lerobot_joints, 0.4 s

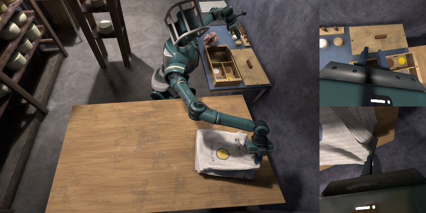R joints 119 58 -120 60 -105 74 -101, 573 -616 176, 31 -49 -81, 94 28 19, 5. L joints 102 62 -56 128 -95 105 61, 409 248 296, 65 0 -76, -1 -100 0, 26. Torso joints 274. Base. Camera 156 -938 1060, -16 50 -85, 96 27 -3
{"right_j1.pos": 118.6, "right_j2.pos": 58.5, "right_j3.pos": -120.1, "right_j4.pos": 60.0, "right_j5.pos": -105.1, "right_j6.pos": 73.5, "right_j7.pos": -101.5, "right_grip.pos": 4, "left_j1.pos": 102.4, "left_j2.pos": 61.6, "left_j3.pos": -55.6, "left_j4.pos": 127.8, "left_j5.pos": -94.8, "left_j6.pos": 105.1, "left_j7.pos": 61.2, "left_grip.pos": 24, "t1.pos": 274.2, "forward.pos": 0.0, "left.pos": 0.0, "turn_left.pos": 0.0}

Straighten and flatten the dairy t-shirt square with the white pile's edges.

{"right_j1.pos": 112.3, "right_j2.pos": 55.4, "right_j3.pos": -119.3, "right_j4.pos": 51.7, "right_j5.pos": -102.9, "right_j6.pos": 68.1, "right_j7.pos": -104.3, "right_grip.pos": 6, "left_j1.pos": 102.4, "left_j2.pos": 61.6, "left_j3.pos": -55.6, "left_j4.pos": 127.8, "left_j5.pos": -94.8, "left_j6.pos": 105.1, "left_j7.pos": 61.2, "left_grip.pos": 24, "t1.pos": 274.2, "forward.pos": 0.0, "left.pos": 0.0, "turn_left.pos": 0.0}
